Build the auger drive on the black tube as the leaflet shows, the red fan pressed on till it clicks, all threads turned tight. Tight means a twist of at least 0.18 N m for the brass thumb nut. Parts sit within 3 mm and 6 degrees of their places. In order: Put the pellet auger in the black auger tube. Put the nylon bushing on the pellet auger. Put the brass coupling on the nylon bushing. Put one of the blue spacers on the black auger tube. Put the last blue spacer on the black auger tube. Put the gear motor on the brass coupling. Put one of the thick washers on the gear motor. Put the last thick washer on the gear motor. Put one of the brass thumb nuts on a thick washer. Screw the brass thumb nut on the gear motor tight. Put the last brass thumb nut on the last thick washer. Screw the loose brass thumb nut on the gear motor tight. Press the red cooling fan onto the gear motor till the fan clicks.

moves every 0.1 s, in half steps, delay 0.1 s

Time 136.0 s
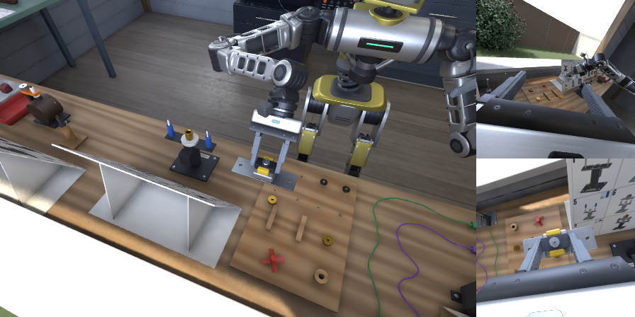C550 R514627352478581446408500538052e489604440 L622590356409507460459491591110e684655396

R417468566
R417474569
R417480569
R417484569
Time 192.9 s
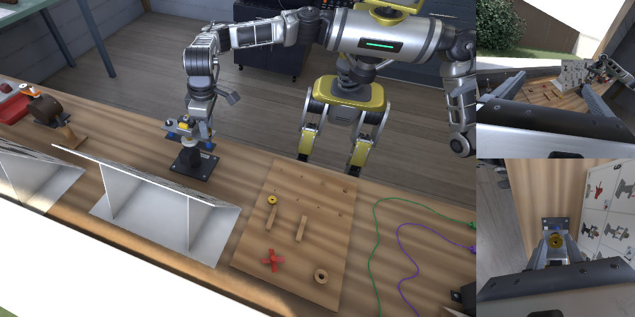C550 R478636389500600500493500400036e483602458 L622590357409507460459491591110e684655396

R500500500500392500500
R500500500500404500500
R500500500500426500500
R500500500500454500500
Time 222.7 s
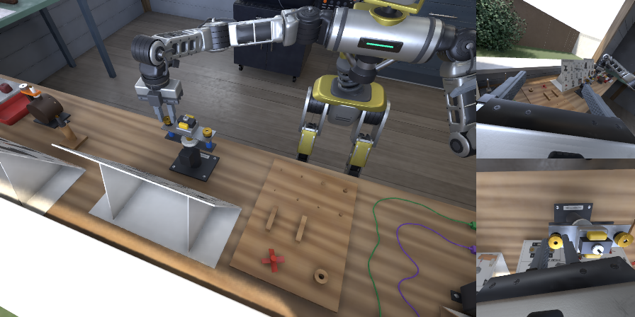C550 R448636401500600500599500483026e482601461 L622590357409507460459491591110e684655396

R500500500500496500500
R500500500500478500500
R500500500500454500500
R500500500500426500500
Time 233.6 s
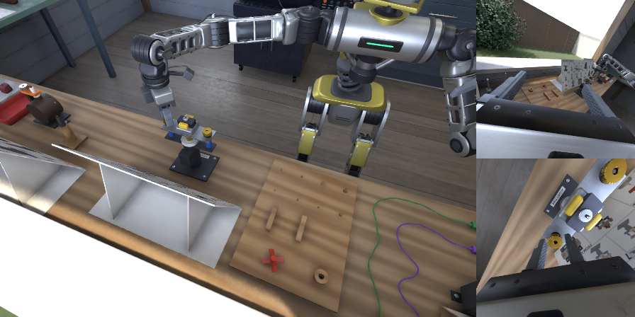C550 R448635401500600500546500411036e482598462 L622590356409507460459491591110e684655397

R500500500500500500484
hold
hold
hold
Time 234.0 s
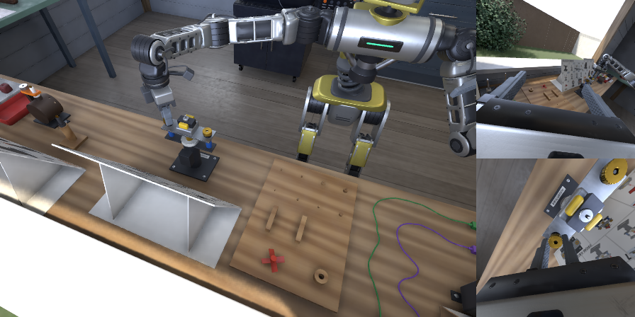C550 R448635401500600500547500412026e482598462 L622590356409507460459491591110e684655397

R500500500500512500500
R500500500500534500500
R500500500500562500500
R500500500500588500500
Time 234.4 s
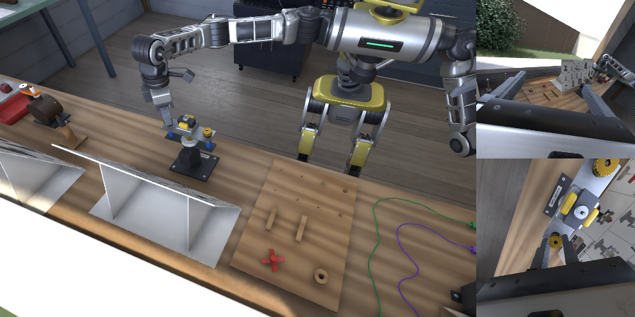C550 R448635401500600500530500405026e482598462 L622590357409507460459491591110e684655397

R500500500500602500500
R500500500500608500500
R500500500501608502500
R500500500501608502500
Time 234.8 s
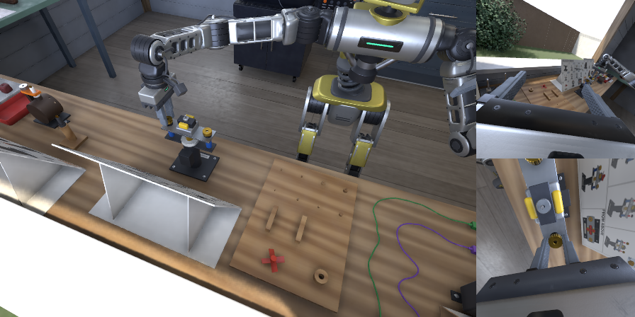C550 R448635401500600500454500411026e482599462 L622590357409507460459491591110e684655397

R500500500500610500500
R500500500500610500500
R500500500500608500500
R500500500500608500500e498496501
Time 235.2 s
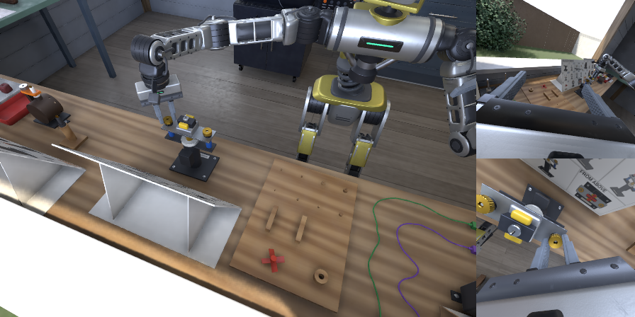C550 R448635401500600500403500474026e482600461 L622590357409507460459491591110e684655397

R500498500501608502500
R500498500501610502500
R500498500500610500500
R500498500498608501500
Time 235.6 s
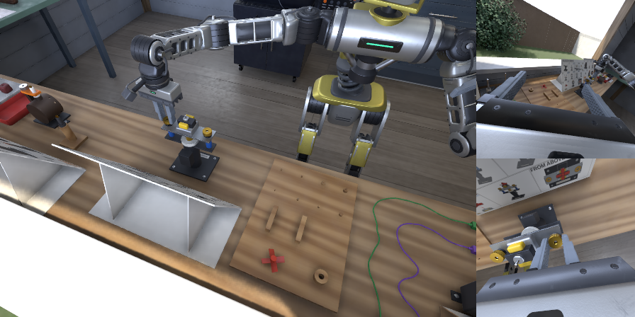C550 R448635401501600501416500554026e482599461 L622590356409507460459491591110e684655396

R500498500501608502500
R500498500501608502500
R500498500501610502500
R500498500500610500500
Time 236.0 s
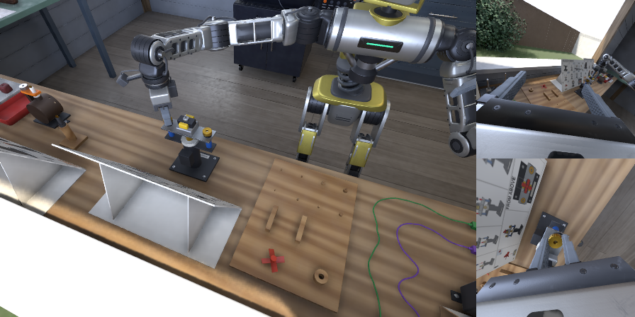C550 R448635401500600500482500598026e482600461 L622590356409507460459491591110e684655396

R500498500500608500500
R500498500501608502500
R500498500501608502500
R500498500500608500500
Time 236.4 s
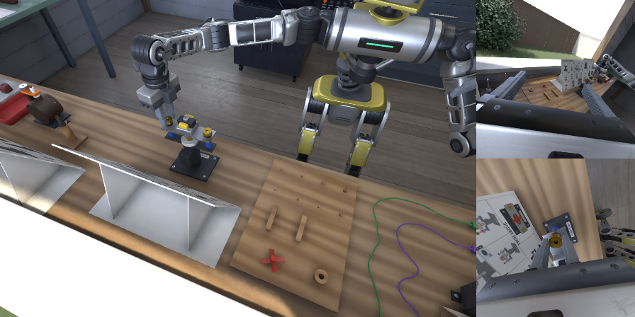C550 R448636401500600500561500580026e482601461 L622590356409507460459491591110e684655396

R500498500500610500500
R500498500500610500500
R500498500500596500500
R500498500501572502500e501496504
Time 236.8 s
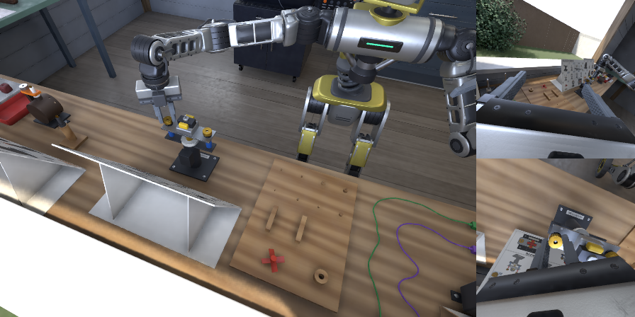C550 R448636401500600500600500510026e483602461 L622590356409507460459491591110e684655396

R500498500501546502500
R500498500500520500500
hold
hold
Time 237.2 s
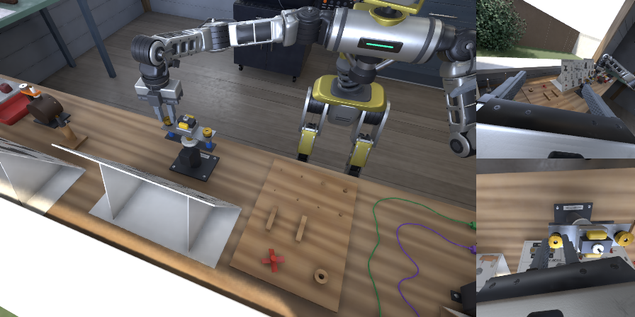C550 R448636401500600501598500481026e483601461 L622590356409507460459491591110e684655396

R500498500500500500510
hold
hold
hold
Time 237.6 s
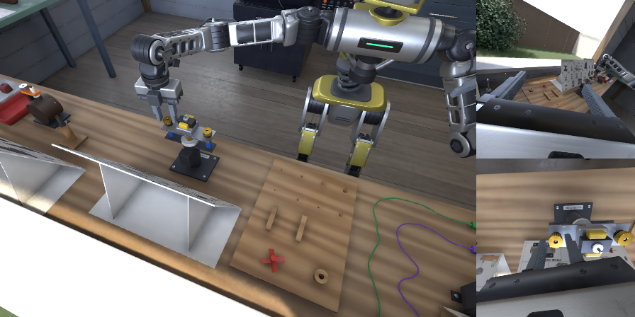C550 R448635401500600501598500481036e483601461 L622590357409507460459491591110e684655396

R500500500500488500500
R500500500500466500500
R500500500500440500500
R500500500500412500500
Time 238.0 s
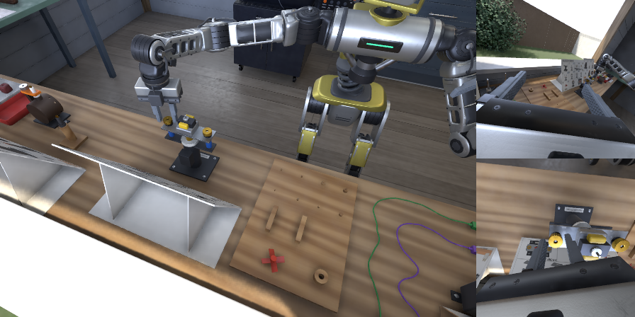C550 R448635401500600501600500499036e483601461 L622590357409507460459491591110e684655396

R500500500500396500500
R500500500500392500500
R500500500499392498500
R500500500499392498500
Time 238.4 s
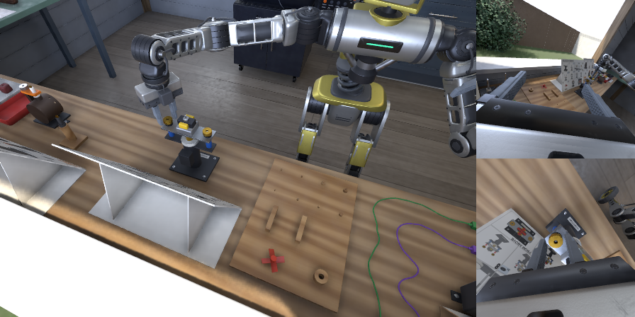C550 R448635401500600500572500570036e482601461 L622590357409507460459491591110e684655396

R500500500500392500500
R500500500500392500500
R500500500500392500500
R500500500500390500500
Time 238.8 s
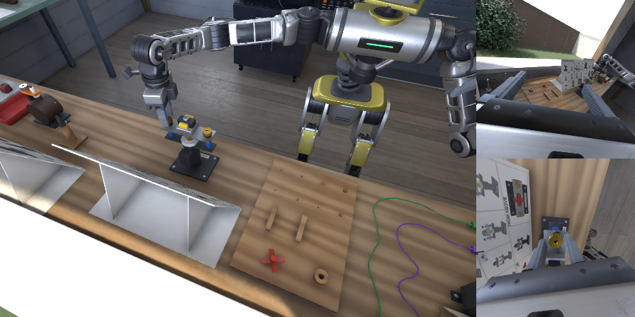C550 R448635401500600500497500600036e482600461 L622590357409507460459491591110e684655396

R500500500500390500500
R500500500500392500500
R500500500500392500500
R500500500500392500500
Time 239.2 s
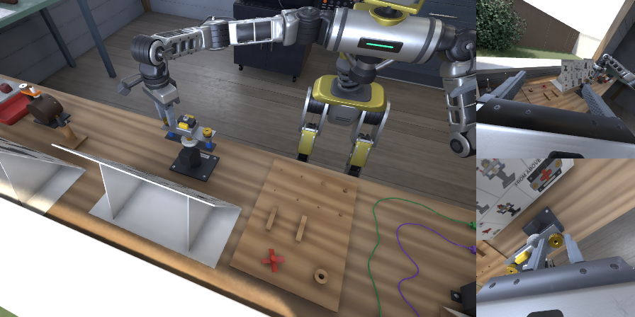C550 R448635401500600501424500565036e482600461 L622590357409507460459491591110e684655396

R500500500499392498500
R500500500499392498500
R500500500500392500500
R500500500500390500500
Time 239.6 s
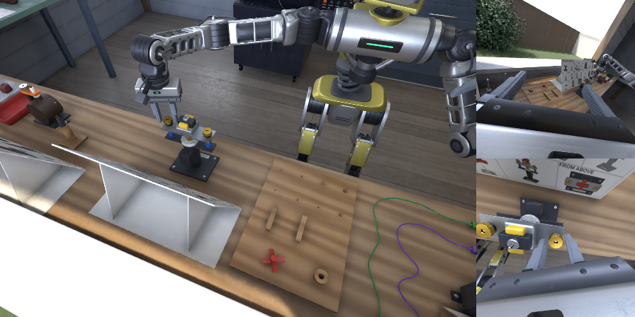C550 R448635401500600500401500488036e482600461 L622590357409507460459491591110e684655396

R500500500500390500500
R500500500500392500500
R500500500500392500500
R500500500500392500500
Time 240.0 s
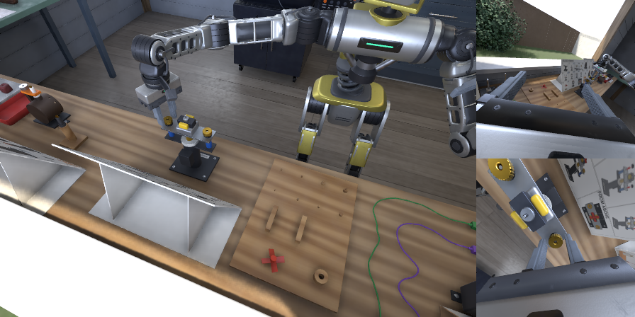C550 R448635401500600500442500419036e482599462 L622590357409507460459491591110e684655396

R500500500500392500500
R500500500502392499500
R500500500502404499500
R500500500500426500500
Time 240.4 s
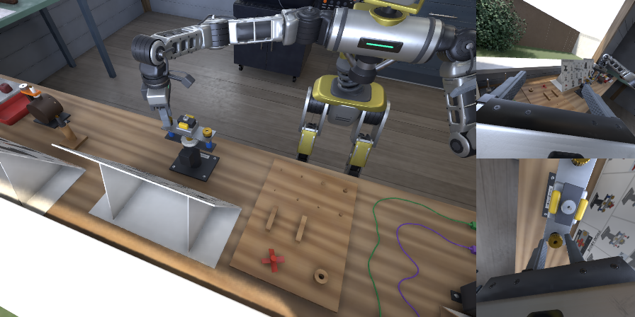C550 R448635401500600501519501402036e482599462 L622590357409507460459491591110e684655396

R498500501500454500500
hold
R500500500500496500500
hold
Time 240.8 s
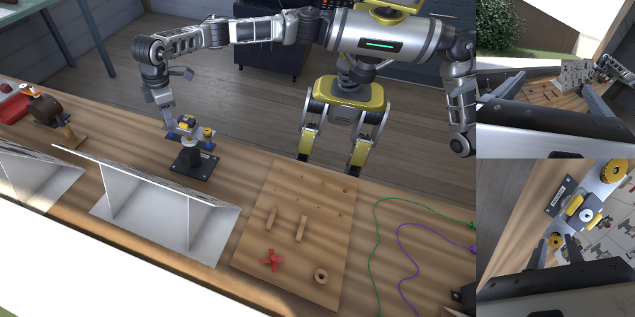C550 R448635401500600501546501411036e482599462 L622590357409507460459491591110e684655396

R500500500500500500484
hold
hold
hold
R500500500500512500500
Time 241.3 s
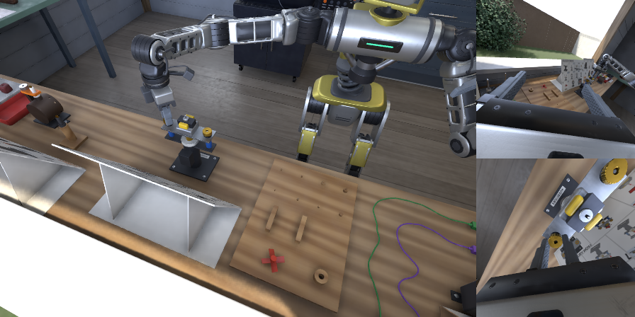C550 R448635401500600500547500411026e482599462 L622590357409507460459491591110e684655396

R500500500500534500500e498494504
R500500500500562500500
R500500500500588500500
R500500500500602500500
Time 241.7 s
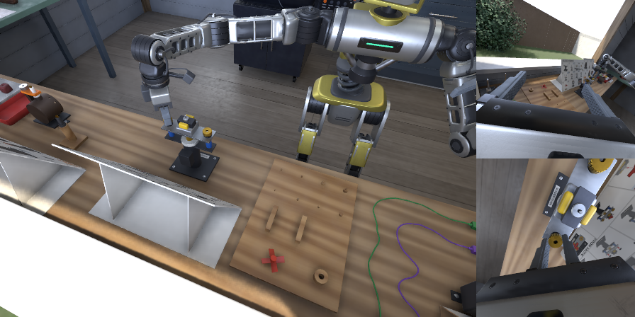C550 R448635401500600500522500402026e482598462 L622590356409507460459491591110e684655396

R500500500500608500500
R500500500500608500500
R500500500500608500500
R500500500500610500500
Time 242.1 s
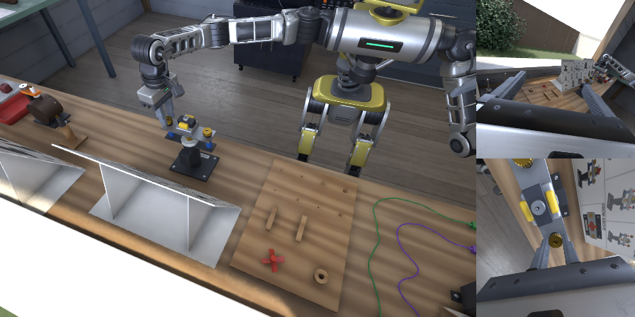C550 R448635401500600500445500416026e482599462 L622590357409507460459491591110e684655396

R500500500500610500500
R500500500501608502500
R500500500501608502500
R500500500500608500500
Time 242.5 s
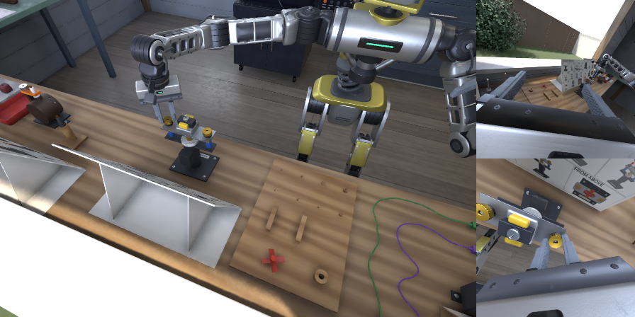C550 R448635401500600501401500484026e482599462 L622590357409507460459491591110e684655396

R500500500500608500500
R500500500501610502500
R500500500501610502500
R500500500501608502500
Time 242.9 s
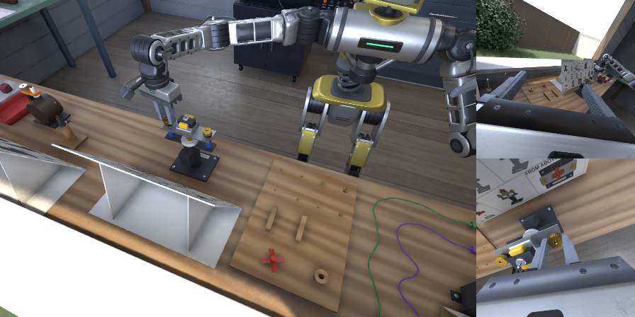C550 R448635401501600501422500562026e482600461 L622590357409507460459491591110e684655396

R500498500501608502500
R500498500501608502500
R500498500501610502500e500494503
R500498500501610502500
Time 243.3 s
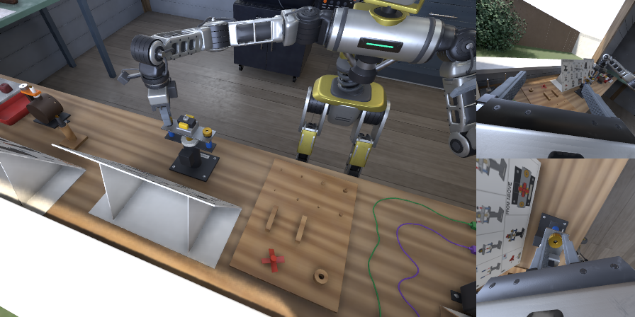C550 R448635401500600500493500600026e482601461 L622590356409507460459491591110e684655396

R500498500500608500500
R500498500500608500500
R500498500500610500500
R500498500501610502500
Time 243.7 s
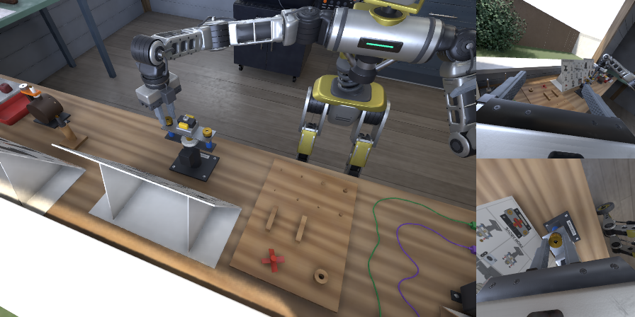C550 R448635401500600500569499573026e482600461 L622590356409507460459491591110e684655396

R500498500501608502500
R500498500500596500500
R500498500498574501500
R500498500500546500500
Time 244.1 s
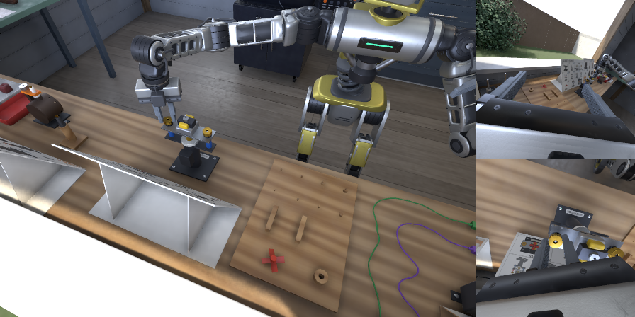C550 R448636401500600501600500502026e483601461 L622590356409507460459491591110e684655396

R500498500500518500500
hold
hold
R500498500500500500510
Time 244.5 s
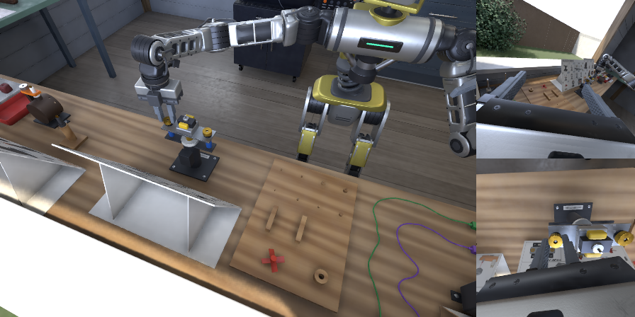C550 R448636401500600500598500481026e483601461 L622590356409507460459491591110e684655396

hold
hold
hold
R500502500500488500500
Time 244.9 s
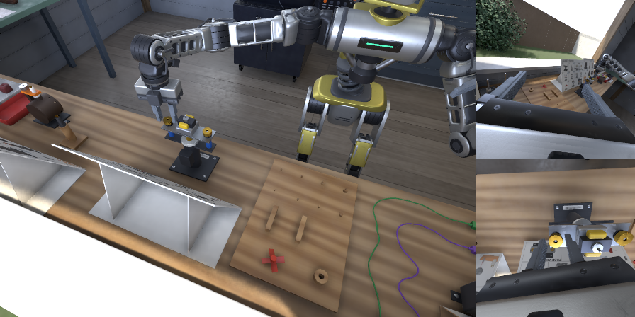C550 R448635401500600500598500481036e483601461 L622590357409507460459491591110e684655396

R500502500500466500500
R501500502500440500500
R500500500500414500500
R500500500500396500500
